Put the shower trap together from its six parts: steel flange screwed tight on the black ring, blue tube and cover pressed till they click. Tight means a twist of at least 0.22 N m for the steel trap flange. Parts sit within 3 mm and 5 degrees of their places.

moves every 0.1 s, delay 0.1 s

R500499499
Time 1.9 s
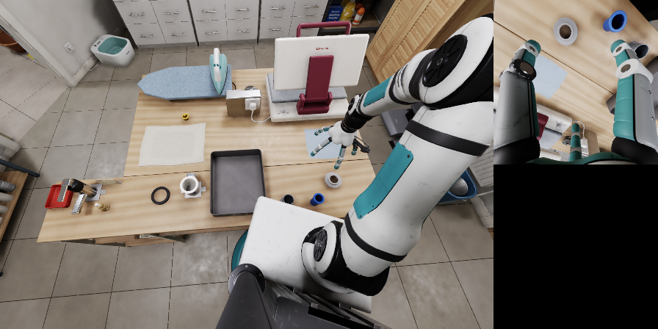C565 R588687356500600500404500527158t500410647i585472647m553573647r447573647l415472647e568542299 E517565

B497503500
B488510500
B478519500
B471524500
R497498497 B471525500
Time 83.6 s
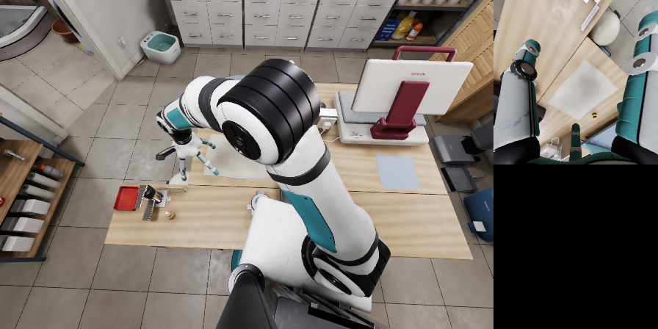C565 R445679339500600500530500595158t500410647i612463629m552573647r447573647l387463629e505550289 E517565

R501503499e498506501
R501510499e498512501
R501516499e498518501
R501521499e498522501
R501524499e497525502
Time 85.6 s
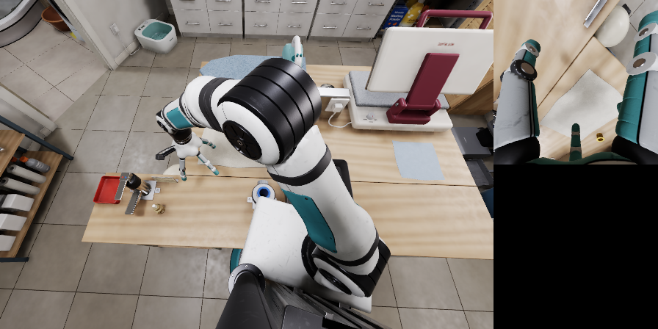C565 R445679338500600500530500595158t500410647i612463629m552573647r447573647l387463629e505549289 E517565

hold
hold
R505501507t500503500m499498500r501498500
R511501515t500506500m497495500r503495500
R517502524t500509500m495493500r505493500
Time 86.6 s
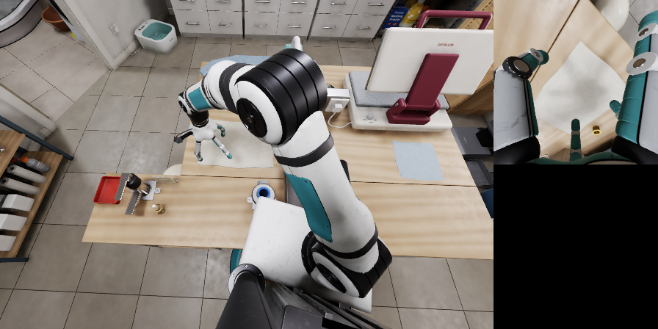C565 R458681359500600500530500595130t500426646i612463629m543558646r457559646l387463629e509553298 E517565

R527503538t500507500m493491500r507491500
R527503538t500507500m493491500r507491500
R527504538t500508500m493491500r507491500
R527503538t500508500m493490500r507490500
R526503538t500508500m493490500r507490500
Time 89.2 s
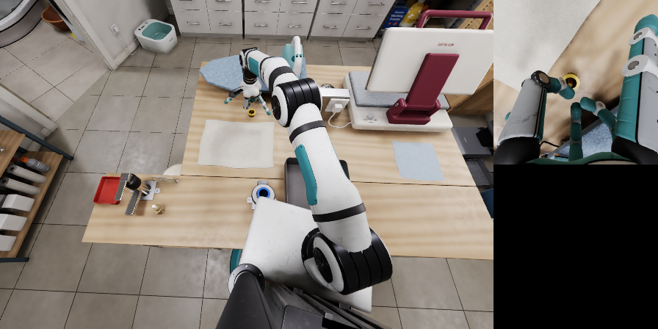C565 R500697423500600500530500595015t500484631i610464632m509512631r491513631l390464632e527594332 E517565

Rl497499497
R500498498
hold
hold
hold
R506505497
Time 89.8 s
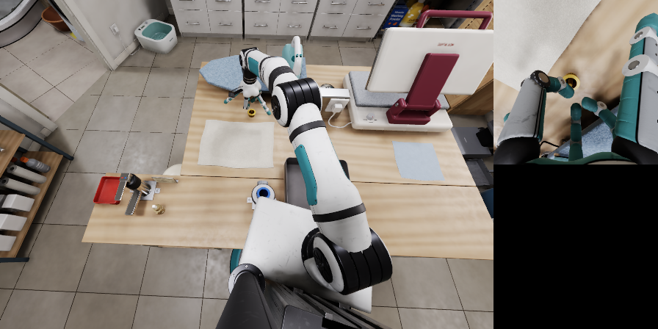C565 R500696423500600500530500595019t500482632i611464631m510514632r490515632l389464631e527593332 E517565

R510513495
R509518495
R505520496
R503520497
R502517498
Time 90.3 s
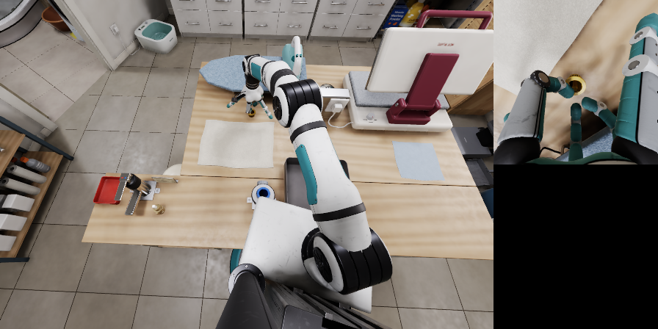C565 R503704422500600500530500595019t500482632i611464631m510514632r490515632l389464630e528596333 E517565

R501513499
R500510499
R500504499
hold
R501499498
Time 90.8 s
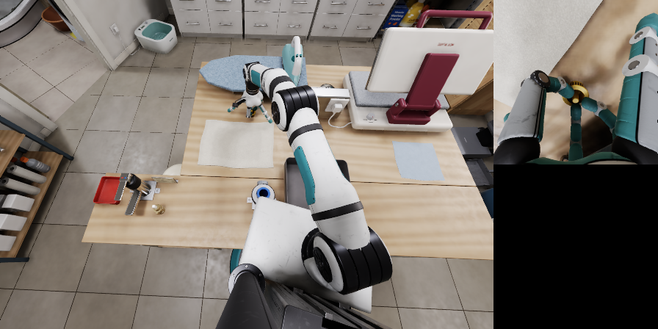C565 R503711422500600500530500595019t500482632i611464631m510514632r490514632l389464630e528601334 E517565

Rr499500501
hold
Rt500501501i502499498m499499501r500499501l499500499
Rt500504500m497497500r503496500
Rt500505500m497496500
Rt500505500m497496500r503496500l498499498
Rt500505500m497496500r503496500
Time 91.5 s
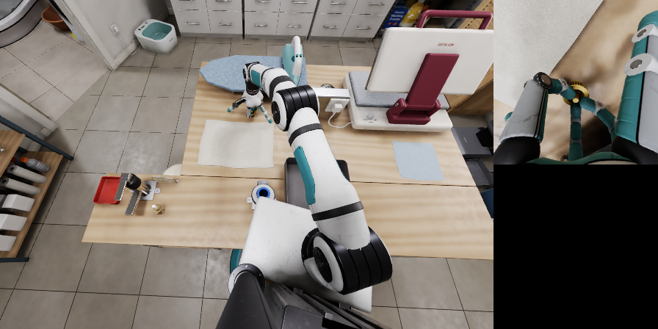C565 R503711422500600500530500595011t500486632i613463629m508511632r492511632l390464632e528600334 E517565

Rt500505500m497496500r503496500
Rt500499500m500499500r501498500
Rt500502498i499500500m499499498r501499498l499500499
R501498499t500503497i496501503m498498497r502498497l503501502
R501490499t500504497i494502505l505502505
R500479499i495502504l506502505
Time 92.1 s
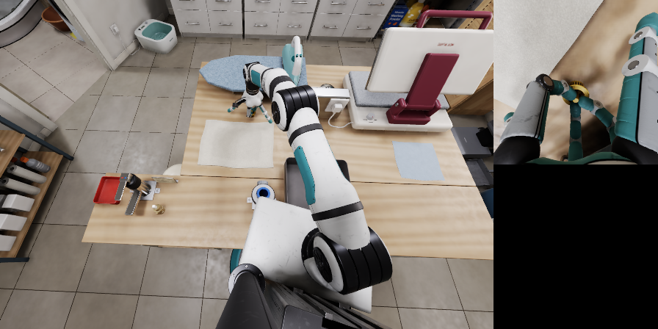C565 R503711422500600500530500595007t500488633i610464632m507509632r493509632l390464632e528600334 E517565

R500467498i497501502m498497498l504501503
R501460498l503501502
R501456499i501500499l504501503
R501455499
R501457498l504501503
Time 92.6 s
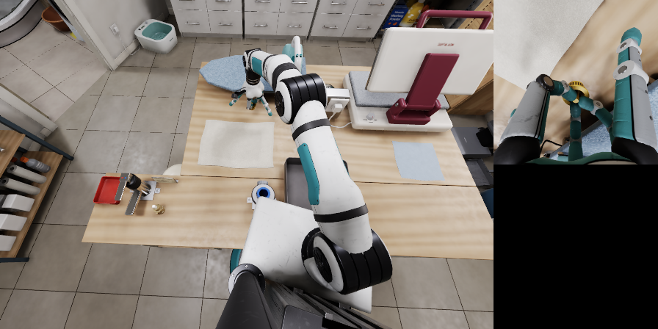C565 R503694422500600500530500595006t500489632i599468641m507509632r493509632l397467638e529589332 E517565

R501462498l501501501
R500471499
R500480499l499500499
R501489499
hold
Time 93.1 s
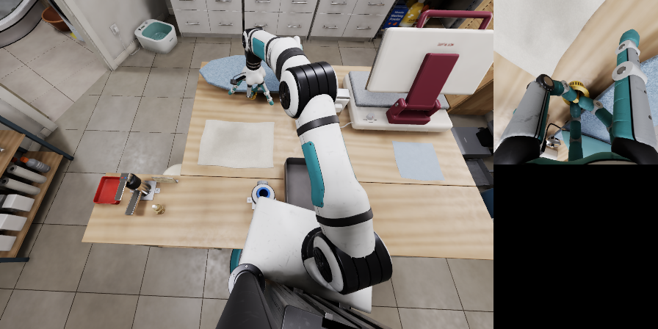C565 R503676422500600500530500595006t500489632i598468642m507509632r493509632l399468640e530579328 E517565

Rl502500501
R500499498
Rr503498498l503501502
hold
hold
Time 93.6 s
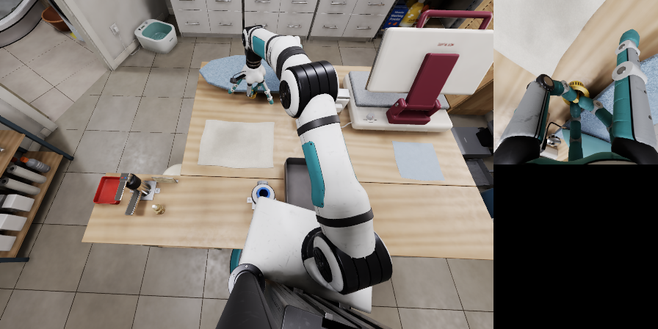C565 R503675421500600500530500595006t500489632i598468642m507509632r493509632l402468641e530579328 E517565

B497499500
B490497500
B479495500
B467492500
B457489500
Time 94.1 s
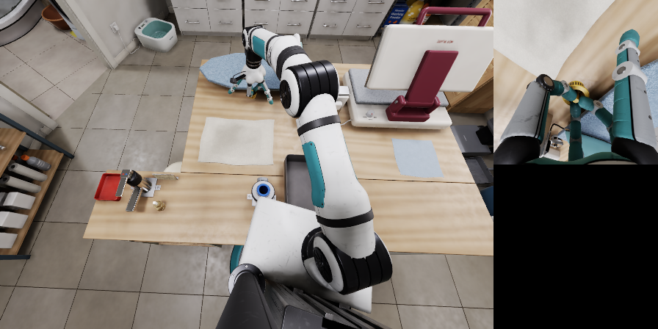C566 R503676420500600500530500595006t500489632i598468642m507509632r494509632l402468641e530579328 E517565

B449486501
B443485501
B439484500
B438484500
B438484500
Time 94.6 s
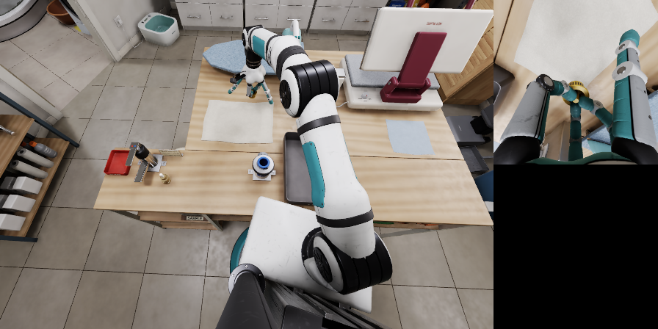C565 R503675421500600500530500595006t500489632i598468642m507509632r494509632l402468641e530579331 E517565

B439484500
B443485500
Rm497498497r503499498l501500500 B450487501
R501499500 B458489501
Rl502500501 B467491500
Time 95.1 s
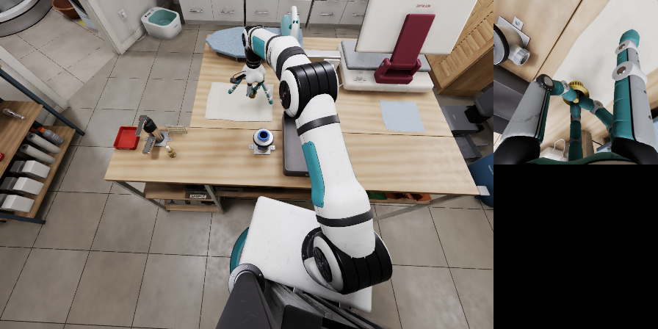C565 R503675422500600500530500595006t500489632i598468642m507509632r494509632l403469642e530579332 E517565

Rt500503499l503501501 B477494500
Rt500502499m497498498 B489497500
Ri506498496l499500500
Ri507498495r502499499l496499498
Rl496499498
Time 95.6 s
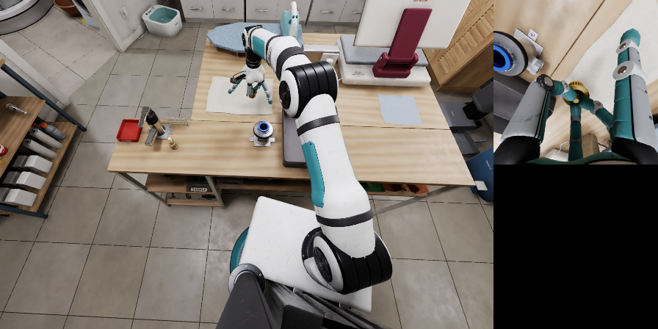C565 R503675422500600500530500595007t500489633i599468640m507509632r494509632l405469642e530579329 E517565

hold
hold
Rl498499499
hold
hold
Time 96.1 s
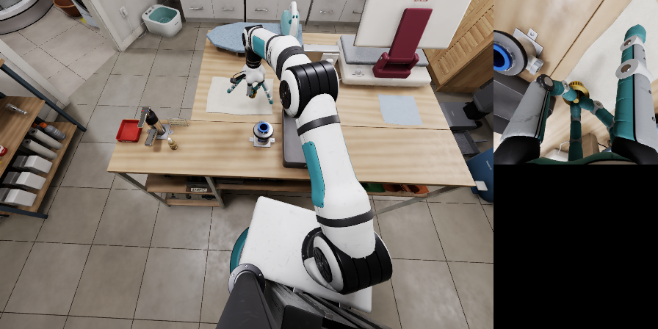C565 R503675422500600500530500595007t500489633i602467638m507510632r493509633l401468640e530579328 E517565

hold
R501499497
R504498488i503499497l499500499
R507498476
R510498463
R513498454r503499498l501500500
